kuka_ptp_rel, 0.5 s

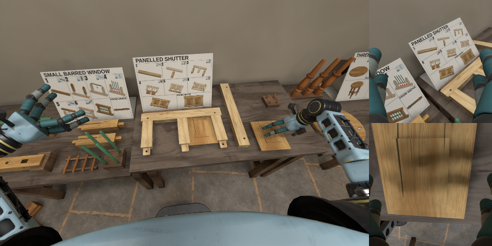R joints 3 52 3 78 60 -80 80, 437 -513 69, 16 10 -98, -3 -99 -11, 112, tips 19 -74 127, 19 73 127, -19 73 127, -19 -74 127. L joints -11 12 43 129 -87 74 -154, 436 315 361, 80 -60 -7, -60 -76 -25, 112, tips 19 66 131, 19 -66 131, -19 -66 131, -19 66 131. Torso joints 788. Base. Camera 123 -8 676, 56 -6 -83, -10 -100 0

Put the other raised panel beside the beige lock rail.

R: PTP_REL {A1 10.52, A2 -4.57, A3 -8.43, A4 -14.18, A5 -4.13, A6 -0.34, A7 -4.80}
L: PTP_REL {A1 -0.12, A2 -0.09, A3 0.16, A4 0.17, A5 0.12, A6 0.06, A7 -0.02}
